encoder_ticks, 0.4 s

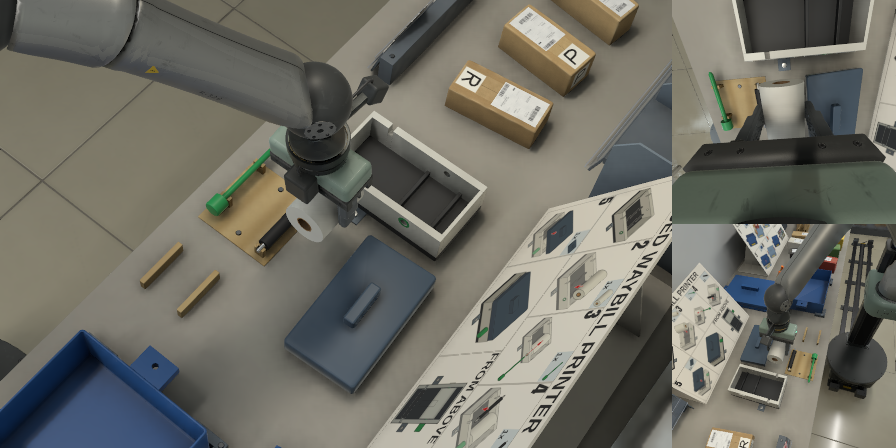R joints 51 39 9 93 -4 43 -42, 460 -403 102, 10 -3 -99, 0 -100 3, 55. Torso joints 471. Base. Camera -92 -783 1245, 41 27 -87, 62 -78 5
2632,2490,2151,3108,1999,2537,1575,55,471,0,0,2048

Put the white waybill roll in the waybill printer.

2578,2641,2135,2815,1984,2661,1601,45,471,0,0,2048
